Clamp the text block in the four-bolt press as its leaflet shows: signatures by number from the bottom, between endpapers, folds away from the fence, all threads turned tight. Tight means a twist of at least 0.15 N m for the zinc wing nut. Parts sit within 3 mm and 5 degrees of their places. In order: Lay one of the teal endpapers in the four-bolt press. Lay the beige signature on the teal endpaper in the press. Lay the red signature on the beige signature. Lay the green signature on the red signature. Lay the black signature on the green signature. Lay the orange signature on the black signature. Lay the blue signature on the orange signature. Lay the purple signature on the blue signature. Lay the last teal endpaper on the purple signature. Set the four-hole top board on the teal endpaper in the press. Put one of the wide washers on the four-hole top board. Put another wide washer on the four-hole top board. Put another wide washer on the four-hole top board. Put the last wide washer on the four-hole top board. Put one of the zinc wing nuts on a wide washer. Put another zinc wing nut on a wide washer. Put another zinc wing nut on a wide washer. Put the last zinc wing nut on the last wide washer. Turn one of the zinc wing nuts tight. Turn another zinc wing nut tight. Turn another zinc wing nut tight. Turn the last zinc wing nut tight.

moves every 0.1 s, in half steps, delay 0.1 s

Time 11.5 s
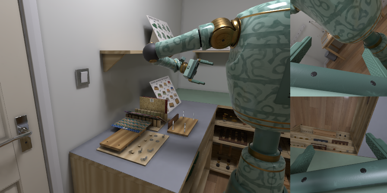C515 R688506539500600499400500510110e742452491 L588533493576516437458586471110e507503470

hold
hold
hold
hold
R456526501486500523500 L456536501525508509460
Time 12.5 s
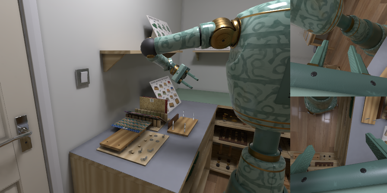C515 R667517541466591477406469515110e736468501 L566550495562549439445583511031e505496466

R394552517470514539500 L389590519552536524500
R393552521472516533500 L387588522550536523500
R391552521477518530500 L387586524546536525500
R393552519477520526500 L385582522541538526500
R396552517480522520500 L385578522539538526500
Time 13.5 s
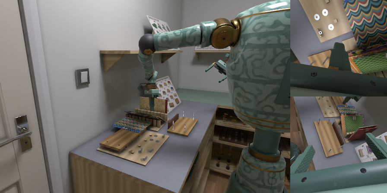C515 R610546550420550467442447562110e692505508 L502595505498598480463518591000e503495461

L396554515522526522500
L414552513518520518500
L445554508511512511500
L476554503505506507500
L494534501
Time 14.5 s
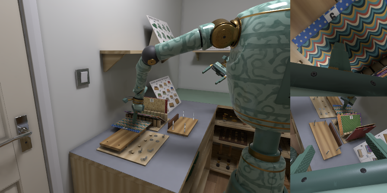C515 R609546550419549468443447562110e692506508 L480613508480598496480500598000e506506463

L500524500
L500518500
L500508500
hold
L500502498
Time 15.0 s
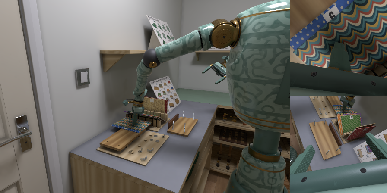C515 R609546550419549468443447562110e692506508 L480617508480598496480500598000e508510464

hold
L500502498
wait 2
L501502488
L505502476
L505502470
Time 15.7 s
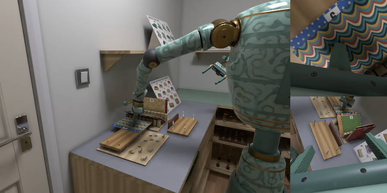C515 R609546550419549468443447562110e692506508 L480617507480598496480499598000e508509464

L507502473
L507502471
L507504473
L507504471
L507504471
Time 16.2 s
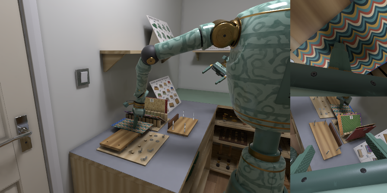C515 R609546550419549468443447562110e692506508 L482617499480598497480499598000e505505460

L507502471
L507504471
L505504470
L507502471
L507502471
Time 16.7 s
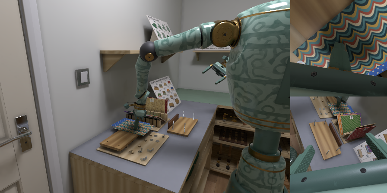C515 R609546550419549468443447562110e692506508 L483617492480598497480499598000e504501458

L507504471
L507504471
L507502473
L504502482
hold
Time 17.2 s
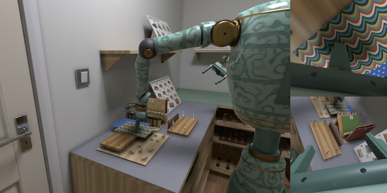C515 R609546550419549468443447562110e692506508 L485617487480598497480499598000e503498456

L500504496
hold
hold
L501474494500500498500
L500456484505498494540
L500470460524496486540
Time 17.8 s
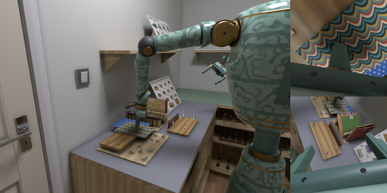C515 R609546550419549468443447562110e692506508 L485613486481598497480499598000e502496456

L503496434541494476540
L509502433547494473540
L507494450546496483540
L504486464545498495520
L503484470545498497500
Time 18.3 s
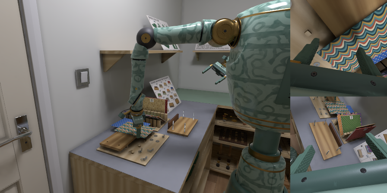C515 R609546550419549468443447562110e692506508 L486610472497593536474464590088e501487452

L507484471545498495500
L513476471554500500500
L517462470568500507500
L517452474575498516500
L513450487579498536500e521584438
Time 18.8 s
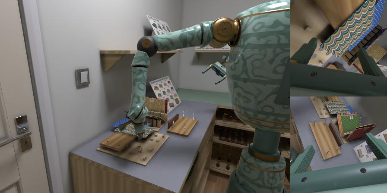C515 R609546550419549468443447562110e692506508 L489603465495567574475427564088e502496448

L506460503573494552500
L493492511551490554500
L488528521532490544500
L492554519515494526500
L501558512
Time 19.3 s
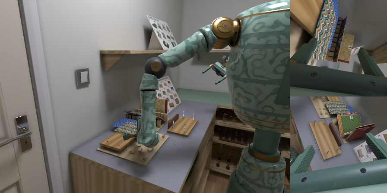C515 R609546550419549468443447562110e692506508 L488603467474519595511403522088e513523433

L503536506
hold
L500500500500498500500
hold
hold
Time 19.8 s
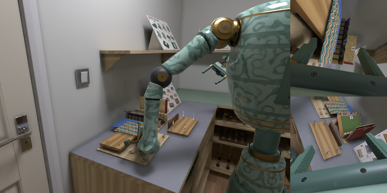C515 R609546550419549468443447562110e692506508 L489607468473518595512403522088e516528433

L507502509
L512502519498500500500
L513502526
L515502526
L516502524
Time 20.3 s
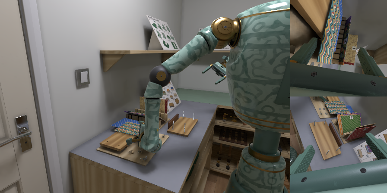C515 R609546550419549468443447562110e692506508 L491608472473519594511403523088e515527434

L514500522498500500500
L509500513
L504500504500500500460
L500500500500500500460
L500498498500500500460
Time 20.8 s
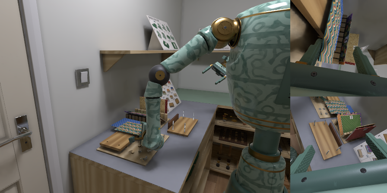C515 R609546550419549468443447562110e692506508 L493608476473520594511403523048e514527437

L500498498500500500460
L500500500500500500473
hold
L500494498
L501470492500500502500
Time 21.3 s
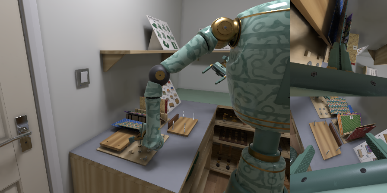C515 R609546550419549468443447562110e692506508 L493608476473520594511403523001e514527437

L503442486497502510500
L527428477490504535500
L553426469484508561500
L573432478478512578500
L581442490475514584500e488472519
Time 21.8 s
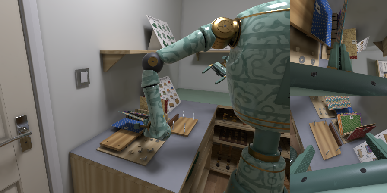C515 R609546550419549468443447562110e692506508 L500593470470520593541415532001e507514438

L588452503473516586500
L591460512471516585500
L593466518471518583500
L594470522471520583500
L596474528469522583500
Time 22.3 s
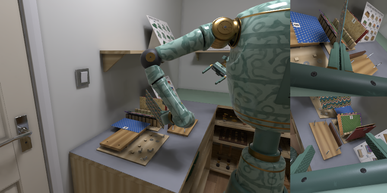C515 R609546550419549468443447562110e692506508 L526581473467522592592487536001e506511442

L597478534469522583500
L599482539469522583500e520546524
L600486541469524583500
L598490545469526581500
L597496548469526581500
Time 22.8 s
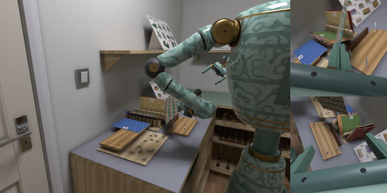C515 R609546550419549468443447562110e692506508 L549577483467525591581557514001e510520447

L597506554469528581500
L592514558470530577500e554556564
L578526559473528570500e553542572
L558538556476524556500e547530567
L526548539485516533500
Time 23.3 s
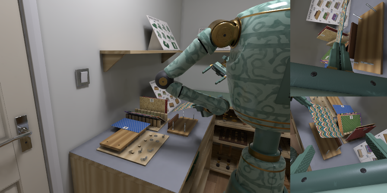C515 R609546550419549468443447562110e692505508 L573583499471530591520595475001e525536464

L498550522495508512500
L491534509500502502500
hold
hold
hold
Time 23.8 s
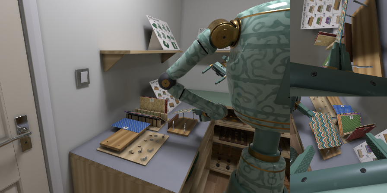C515 R609546550419549468443447562110e692506508 L573590502473530591514595473001e527537467

hold
hold
L496516500
L494532499500500502500
L492540499
L492538499500498502500
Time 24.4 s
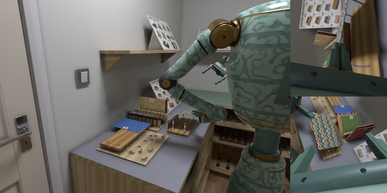C515 R609546550419549468443447562110e692506508 L572594502473530591514595472001e528538467

L498530500502498500500
L504522500504498496500
L506534499511498493500
L506552497515496492500
L507562495517494492500
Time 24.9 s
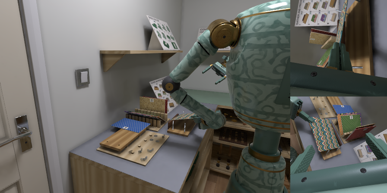C515 R609546550419549468443447562110e692506508 L572604502471526592517596478001e535545465

L507558493515494492500
L505538494
L500516496
L500504498500500498500
hold
